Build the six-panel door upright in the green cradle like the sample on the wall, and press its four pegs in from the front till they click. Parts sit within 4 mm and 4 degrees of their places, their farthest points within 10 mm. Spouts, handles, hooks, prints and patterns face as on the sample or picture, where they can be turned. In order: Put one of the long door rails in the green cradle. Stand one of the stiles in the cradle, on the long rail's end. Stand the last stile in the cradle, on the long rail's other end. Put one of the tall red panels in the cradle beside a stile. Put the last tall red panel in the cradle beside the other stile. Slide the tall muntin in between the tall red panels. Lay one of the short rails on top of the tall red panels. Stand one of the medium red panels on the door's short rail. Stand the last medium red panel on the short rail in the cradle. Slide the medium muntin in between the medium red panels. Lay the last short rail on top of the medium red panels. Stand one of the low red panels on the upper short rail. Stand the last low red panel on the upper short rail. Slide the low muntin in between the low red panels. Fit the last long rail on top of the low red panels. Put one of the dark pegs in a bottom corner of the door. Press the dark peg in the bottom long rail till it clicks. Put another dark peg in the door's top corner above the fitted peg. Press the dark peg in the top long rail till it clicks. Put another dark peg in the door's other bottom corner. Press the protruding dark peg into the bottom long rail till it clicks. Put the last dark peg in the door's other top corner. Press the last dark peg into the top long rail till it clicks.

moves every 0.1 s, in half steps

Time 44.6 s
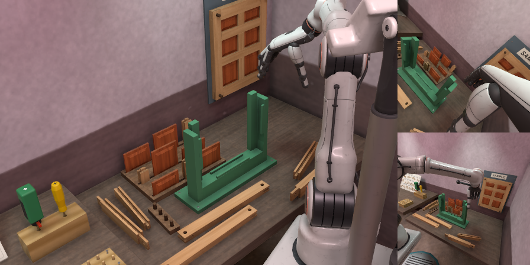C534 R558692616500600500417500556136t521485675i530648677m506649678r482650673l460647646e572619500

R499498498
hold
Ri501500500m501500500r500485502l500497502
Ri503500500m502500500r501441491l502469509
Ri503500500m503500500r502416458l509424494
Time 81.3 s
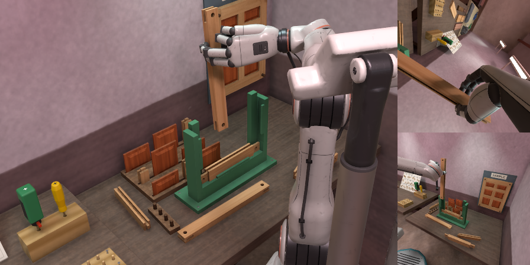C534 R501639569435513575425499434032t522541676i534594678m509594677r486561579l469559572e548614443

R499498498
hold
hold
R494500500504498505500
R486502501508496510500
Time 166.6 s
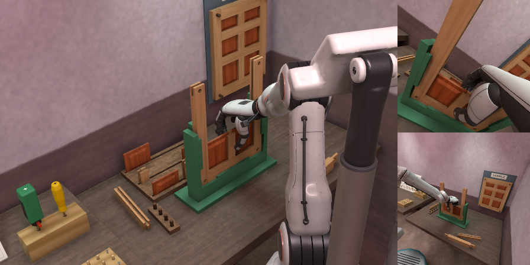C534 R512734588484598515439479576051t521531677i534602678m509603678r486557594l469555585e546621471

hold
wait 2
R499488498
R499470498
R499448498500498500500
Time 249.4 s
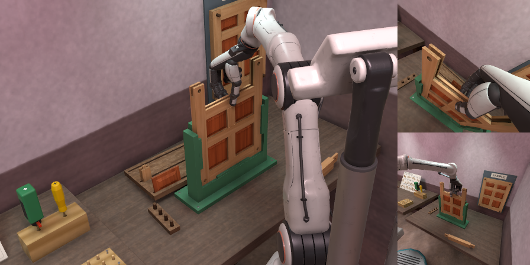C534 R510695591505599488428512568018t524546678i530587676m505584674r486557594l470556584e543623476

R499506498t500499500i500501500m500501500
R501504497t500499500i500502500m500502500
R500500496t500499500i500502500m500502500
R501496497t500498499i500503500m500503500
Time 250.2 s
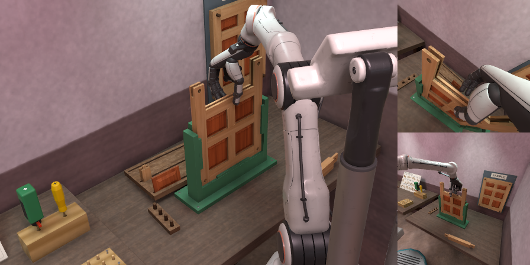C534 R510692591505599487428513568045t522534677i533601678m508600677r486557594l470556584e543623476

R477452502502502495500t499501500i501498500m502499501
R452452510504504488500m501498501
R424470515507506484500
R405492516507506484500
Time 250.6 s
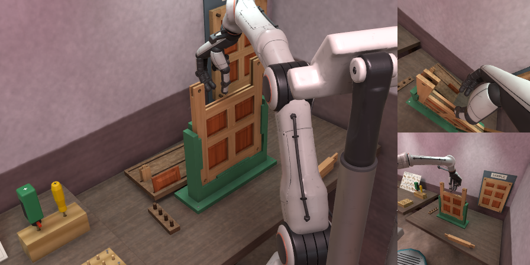C534 R499685594513599490432517571042t522535677i533599678m509598678r486557594l470556584e539625478

R399518510508506486500
R405542503508506488500
R415560490506506489500
R424568480506504489500
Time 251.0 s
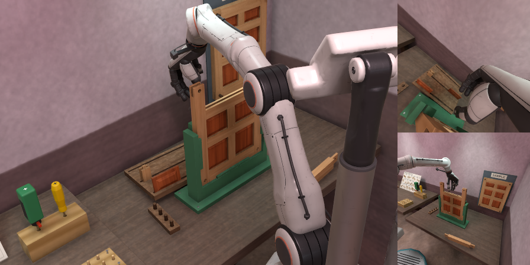C534 R479695594523597493437521575042t522535677i533599678m509598678r486557594l470556584e529628481

R432572473508502493500
R436576467509502494500
R440578463507502495500
R447580463507502497500
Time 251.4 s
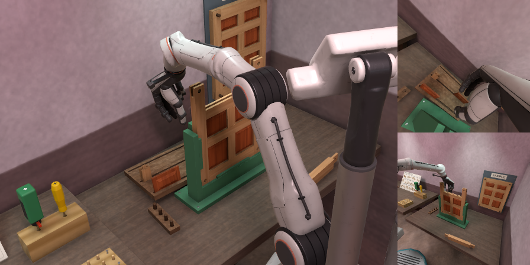C534 R467709588528596496440520577042t522535677i533599678m509598678r486557594l470556584e523628478

R453586462508502499500
R460586464507502502500
R467590466507502506500
R475594469506500509500
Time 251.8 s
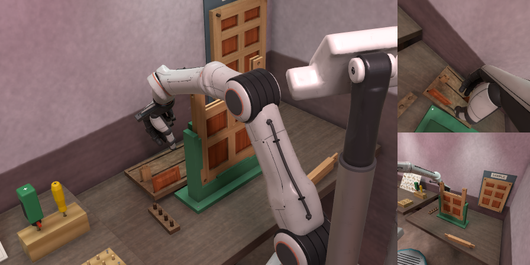C534 R457732580527596501441516579042t522535677i533598678m509598678r486557594l470556584e519628476

R484588476504500511500
R492580486503500512500
R499558492502500510500
R503536497502500506500
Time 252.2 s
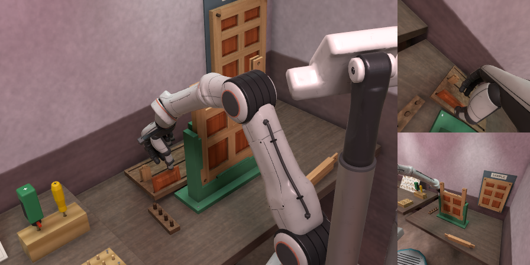C534 R454747578521598503440510579042t522535677i533598678m509598678r486557594l470556584e517630478

R503516497
R504506499
R502502499
hold
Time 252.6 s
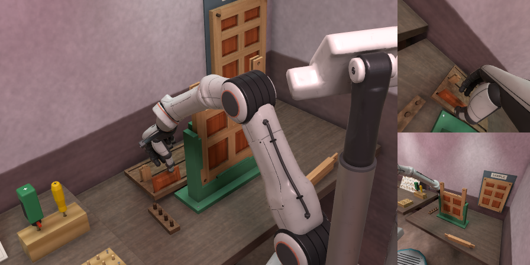C534 R454749578520598503440510580042t522535677i533598678m509598678r486557594l470556584e517630478

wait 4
R502498499
hold
hold
R501518502497502499500t500504500i501498500m500497500
R500540504495502498500t500506500i501493500m500495500
R500556504t500506500i500490500m500495500
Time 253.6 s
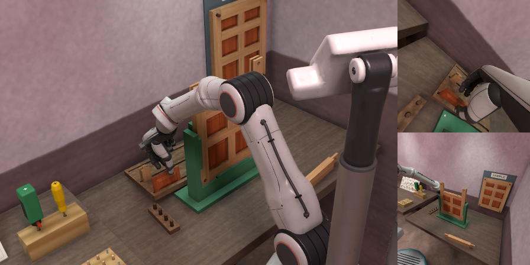C534 R454754578521598501441512580036t522538677i534596678m509595678r486557594l470556584e515632481

R499556503t500506500i500496500m500495500
R501550497500500500500t500501500m500499500
R501534497t500509497i499497499m500495498r500500499l500500499
R501516497t499502500i500498500m500498500r500500501l501500500
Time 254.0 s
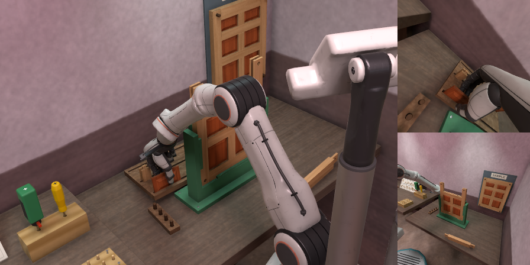C534 R454764578522598500441513580026t522544677i534591678m509591678r486557593l470556584e512637485

Rt500506498m500497499r500500499
Rt501512497i499496499m500495498r500501497l501501497
Rt500498500i500499500m500500501r500500501l500500501
Rt500504502i497493500m497492501r500500501l500500501
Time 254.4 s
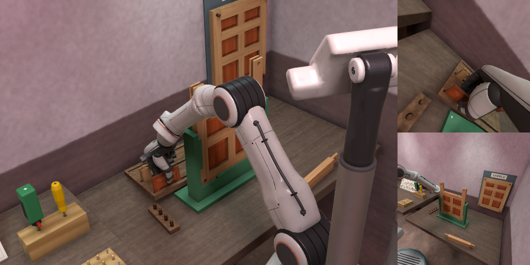C534 R454765578521598500441513580014t522552675i533587677m509587677r486557592l470556583e512637485

Rt499506503i496493500
Rt500509501m497492500
Rt501513498i498493499m498491499
Rt502518495i500493499m499491499
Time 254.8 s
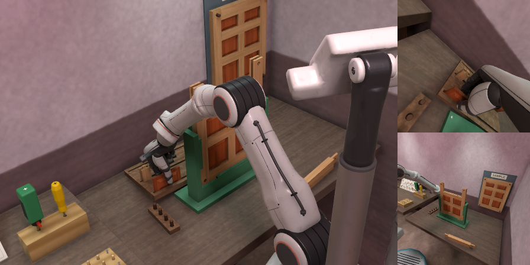C534 R454765578521598500441513580012t521550679i529583678m504583680r486557594l470556584e512637485

R502500499t502521494m501489498
Rt502520494i501492499m503487495
Rt501519494i501492499m503486493
Rt500517494i501491498
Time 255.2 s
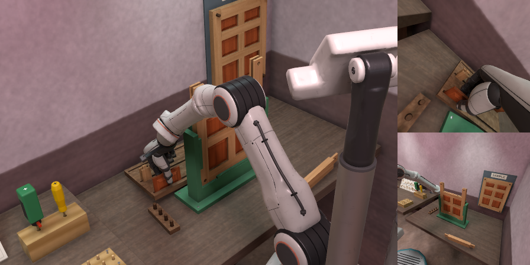C534 R454765579521598501441512580011t521550679i531582680m506582681r486557594l470556584e512637485

hold
hold
hold
R501484497
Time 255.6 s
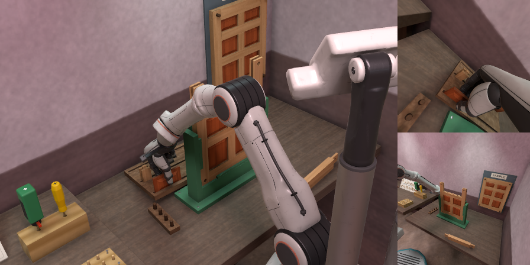C534 R454765578521598500441513580011t521549678i532581679m506581680r486557594l470556584e512637485

R502464499
R503438503500500496500
R506420509500498489500
R508404516501498487500
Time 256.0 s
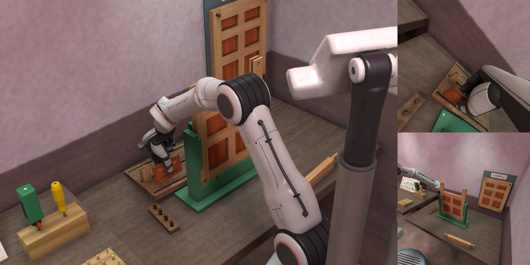C534 R455753579525597501441514579011t521549678i532581679m506581680r486557594l470556584e514633482

R515396522500498485500
R523394525501498487500
R531394529500498489500
R538398530500498494500
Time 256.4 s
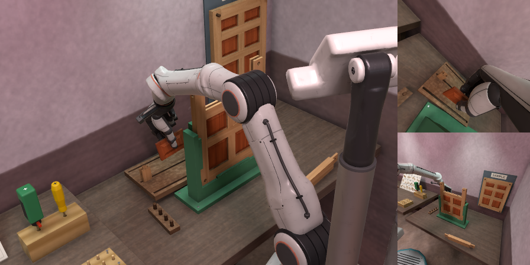C534 R461728586534594502441519579011t521549678i532581679m506581680r486557594l470556584e517630479

R544398535
R549404532500496500500
R557408529501494504500
R561408525504496505500
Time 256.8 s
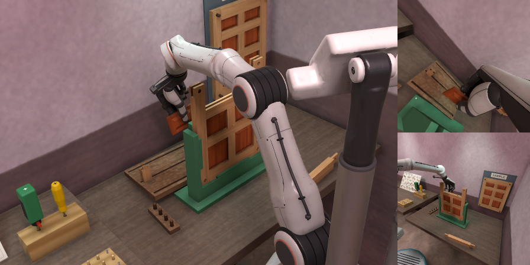C534 R472708593532595504438518577011t521549678i532581679m506581680r486557594l470556584e523628478

R567406523505496507500
R569410516506496509500
R572414508506496510500
R574416491506494510500
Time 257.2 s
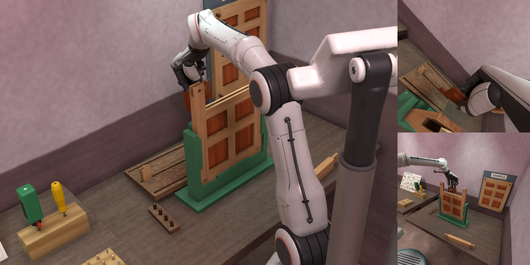C534 R487689597525596510435509575011t521549678i532581679m506581680r486557594l470556584e532623473

R576420475508494510500
R573438456507496508500
R569460445505498507500
R549482451501498504500
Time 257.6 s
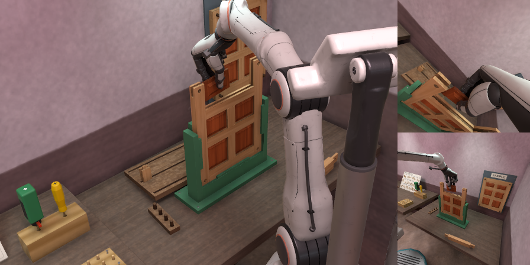C534 R502677588518597516432501573011t521549678i532581679m506581680r486557594l470556584e541616458

R529496465
R514504480498500501500
R507502491
hold
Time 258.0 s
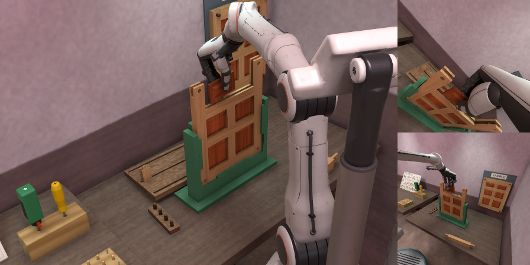C534 R504677584517597516432500573011t521549678i532581679m506581680r486557594l470556584e543615452

R499500498
hold
R499498498499500498500
hold
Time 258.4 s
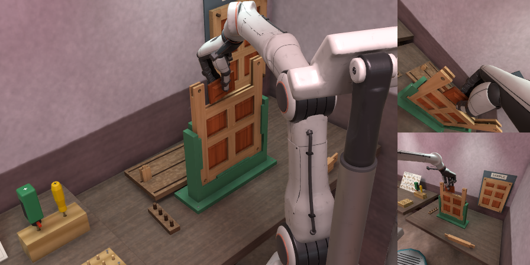C534 R504678584518597515432501573011t521549678i532581679m506581680r486557594l470556584e542615453

hold
R493498492500502500500
R482498488498504501500
R479500485
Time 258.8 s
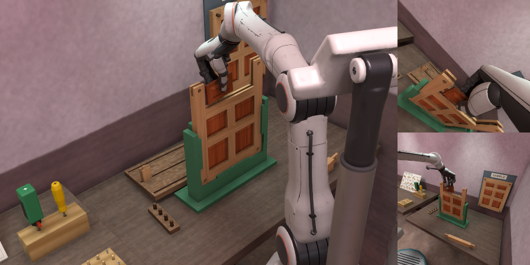C534 R502678583518597514433502574011t521549678i532581679m506581680r486557594l470556584e542615452

R479502485497502499500
R486504486498502501500
R489504489497500503500
R494504491494500507500
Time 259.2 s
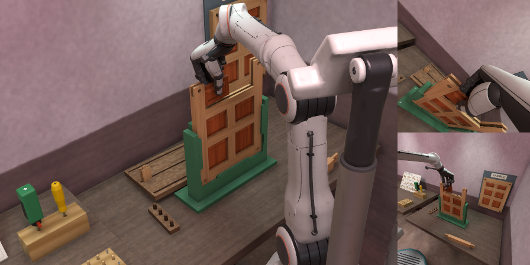C534 R499679580517598512433503575011t522549678i532581680m506580679r486557594l470556584e542615451

R496504495493500509500
R499510496
R499514496
R499516496498500501500
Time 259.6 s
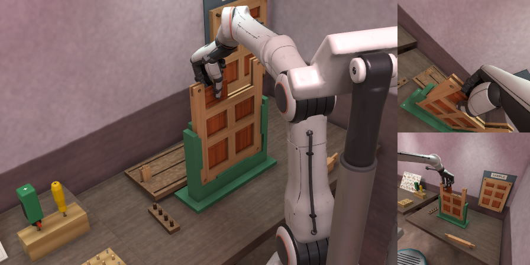C534 R498681580514599509433502575011t522549678i532581680m506580679r486557594l470556584e542615452

R499514496
R499512496
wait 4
R500500496500500500500t499504499i500496499m500494497
Rt501500500i500499500m500499500
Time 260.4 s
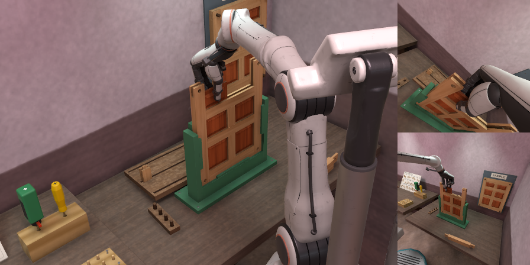C534 R498683580513599509433502574012t521548678i532581680m506581680r486557594l470556584e542615452

Rt500499500i500501500m500501500
Rt500499500i499502500m500502500
Rt500498500i499502500m500502500
Rt500498500i500503500m500502500
Rt500495499i501507499m501507499
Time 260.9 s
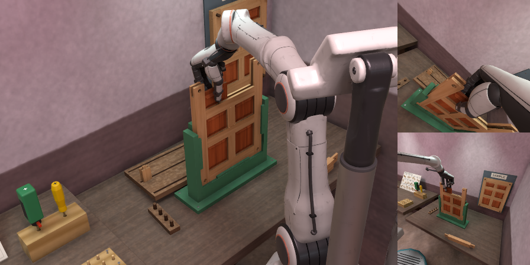C534 R498684579513599509433502574017t521546679i531584680m506584680r486557594l470556584e542615452

Rt500492498i501511498m502511498
Rt500489499i501513499m502514499
Rt500492499i501509499m501509499
Ri501504500m501504500
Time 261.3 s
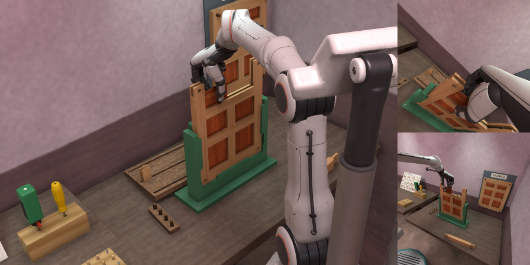C534 R498683579513599509433503575041t521535677i533598678m508598678r486557594l470556584e542615452

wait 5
R502498499
hold
hold
hold
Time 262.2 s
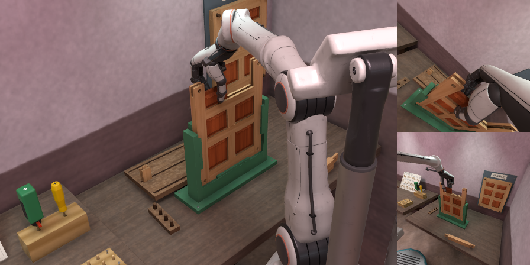C534 R498683579513599509433503575043t521534677i533599678m509598678r486557594l470556584e542615452

R502490499
R502472499
R498452501503500497500
R491438506505502491500
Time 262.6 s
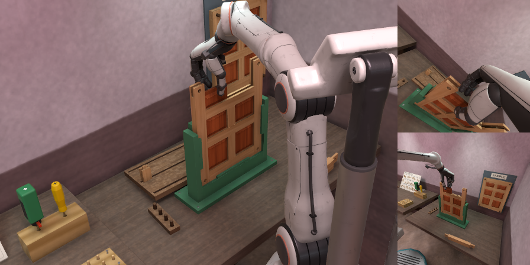C534 R498678580514599510433502575043t521534677i533599678m509598678r486557594l470556584e542615452

R480444521509502484500
R465462542514502475500
R452492559516504470500
R448526565518506469500
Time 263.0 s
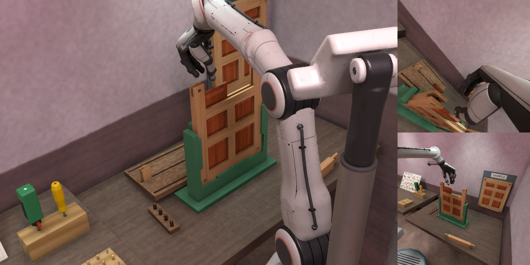C534 R491670591533592518437508577043t521534677i533599678m509598678r486557594l470556584e536617460

R452556564517506472500
R460576557516504474500
R468590551515502477500
R474596543515502479500
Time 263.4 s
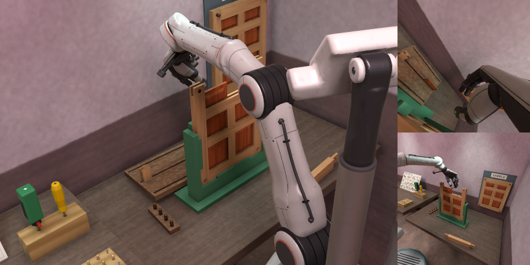C534 R484687603551582525442512580043t521534677i533599678m509598678r486557594l470556584e526624472

R478596537514502482500
R480600536512500482500
R483598534513498484500
R485598532514498486500
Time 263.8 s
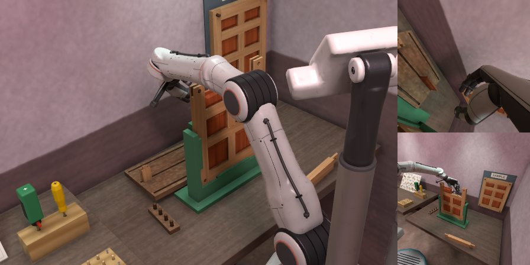C534 R480708612561572532444512582043t521534677i533599678m509598678r486557594l470556584e518631481

R486600529512496487500
R489604528510496487500
R491602525511496489500
R492606523513494489500
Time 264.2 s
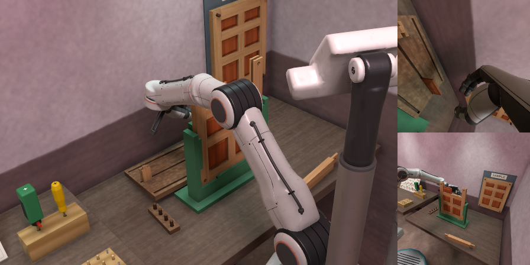C534 R478729619567564538444511582043t521534677i533599678m509598678r486557594l470556584e511640489

R495600519512492491500
R497596514510492492500
R499574509508494493500
R501550502
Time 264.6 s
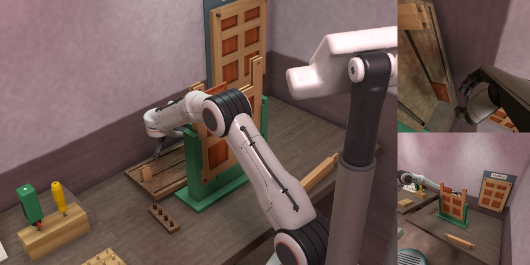C534 R477747622569557544441509580043t521534677i533599678m509598678r486557594l470556584e505650495

R501530497502498499500
R501514497
R501504497
hold
hold
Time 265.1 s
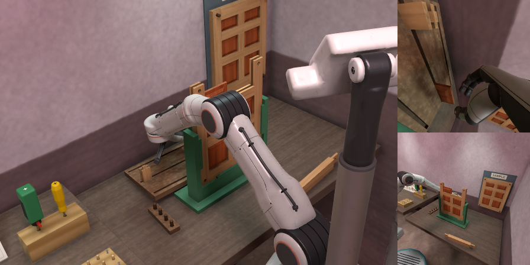C534 R477750622569557545441509580043t521534677i533599678m509598678r486557594l470556584e505652496

hold
R500512500497498499500t500506500i500495500m500494500
R499528498495496498500
R501542497t500506500i500494500m500494500
R501548497t500505500i500494500m500495500
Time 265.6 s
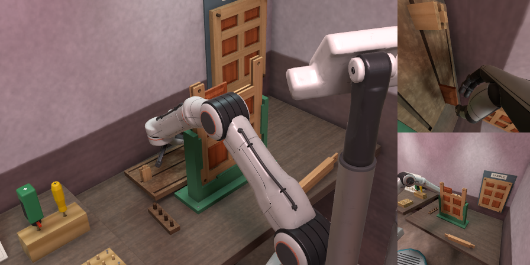C534 R477756622569557544439512579032t521540677i533594678m509592678r486557594l470556584e504654498

R500550500t500504500
R500548500t500504499i500498499m500497499
R501536497t501512497i499494498m500493497r500501497l500500497
R501522497t500501500i500499500m500500499r499500500l500499500
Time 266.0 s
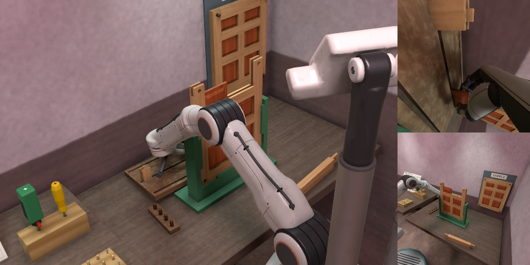C534 R477766622569557544440512579023t521545676i533589678m509588678r486557594l470556584e502660500

Rm500502501r500500501l500500501
Rt499494502i501502501
Rt500497501
hold
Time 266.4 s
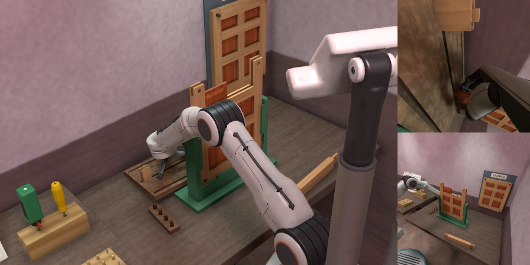C534 R477768622569557545439511579023t521544677i534588678m509589678r486557594l469556585e502661501

Rt501510500i496493500m497491500
Rt501512500
Rt501510500i497493500m498492500
Rt501510499i499493500m499494499
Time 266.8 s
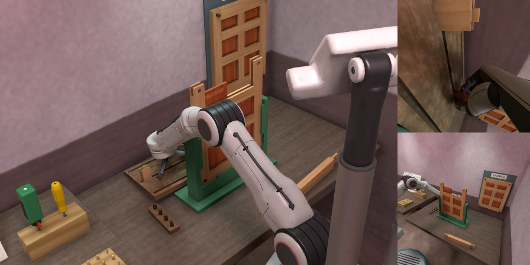C534 R477768622569557545439511579012t521550678i530584679m506582679r486557594l469556585e502661501

Rt501515496i499493499m499491497
Rt502521494i499491499m500489496
Rt501521494i499488497m501487494
R502500499m502485493
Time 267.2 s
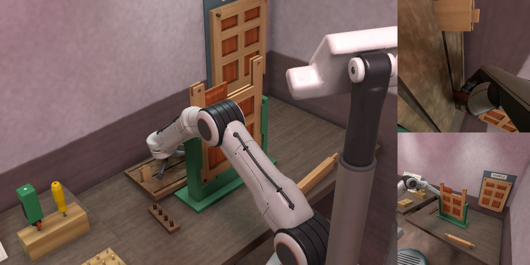C534 R477768622569557545439511579010t521550678i530583680m505581679r486557594l469556585e502660501

Rt500521493
hold
hold
R501484497
R501464497
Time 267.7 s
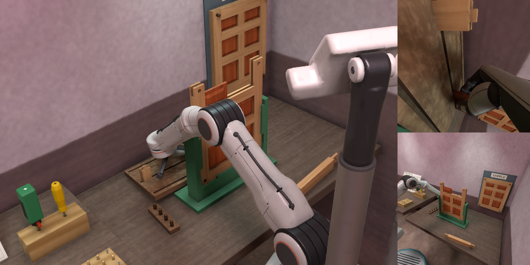C534 R477766622569557545439511579010t521550678i530583680m505580679r486557594l469556585e502660501

R501438497499502498500
R502422495499506498500
R503406492499508498500
R506394489499508496500
